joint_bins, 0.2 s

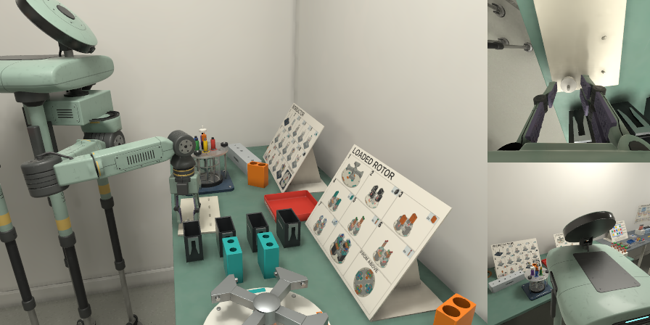R joints 89 95 -82 128 -81 94 -58, 564 -159 53, 0 0 -100, 99 13 0, 41. Torso joints 617. Base. Camera 909 -1120 624, -15 92 -36, 99 15 -3

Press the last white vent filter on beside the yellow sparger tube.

128 126 124 129 125 126 128 87 128 128 128 128
